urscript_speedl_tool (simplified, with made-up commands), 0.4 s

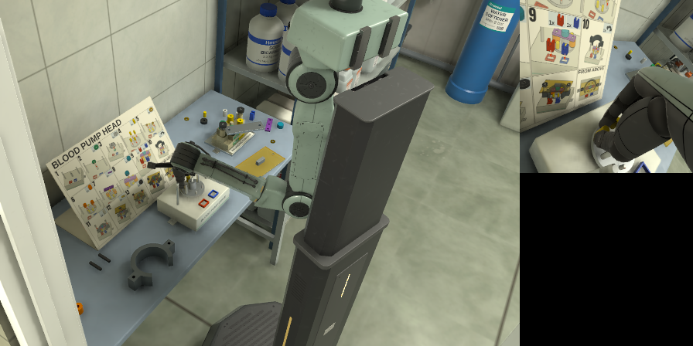R -138 1160 1184, -3 100 3, 1 -3 100, 0, tips 20 45 147, 22 69 149, 8 54 76, -14 52 67. Base. Camera 1257, 7 68 73, 100 -10 0

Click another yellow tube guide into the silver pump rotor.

speedl(in_tool([0.004, 0.002, -0.017, 0.00, 0.00, 0.00]), a=5)
rq_move(255)
set_thumb([-0.011, -0.061, 0.031])
set_index([-0.012, 0.063, 0.037])
set_middle([0.000, 0.000, 0.000])
set_ring([0.000, 0.000, 0.000])
set_base([0.000, 0.000, 0.000])
